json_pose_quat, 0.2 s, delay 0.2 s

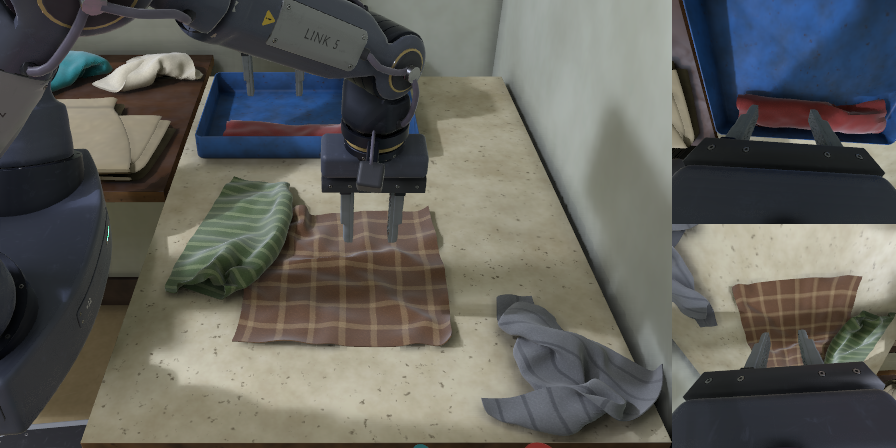R 512 -74 132, 1 10 -100, -99 12 0, 40. L 419 401 96, 0 -1 -100, 99 -12 0, 73. Base. Camera 398 -712 611, 9 80 -59, 99 -11 0
{"right": {"position": [0.512, -0.074, 0.132], "rotation": [0.037, -0.663, 0.747, 0.033], "gripper": 0.040}, "left": {"position": [0.419, 0.401, 0.096], "rotation": [0.004, 0.748, 0.664, -0.003], "gripper": 0.073}, "base": [0.000, 0.000, 0.000]}

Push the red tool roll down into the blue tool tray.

{"left": {"position": [0.405, 0.424, 0.053], "rotation": [0.000, 0.751, 0.661, 0.001], "gripper": 0.060}}
